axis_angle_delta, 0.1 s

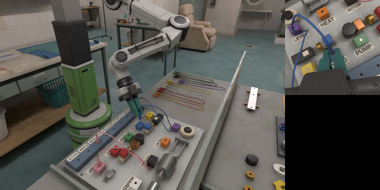R 661 -323 88, 60 -21 -77, -34 -94 0, 11. Base. Camera 1000 -837 535, -45 73 -50, 85 52 -1

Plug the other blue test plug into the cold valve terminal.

position: 0.0 0.0 -0.6; rotation: 0.82 0.54 -0.17 0.2; gripper: 0.0
base: 0.0 0.0 0.0
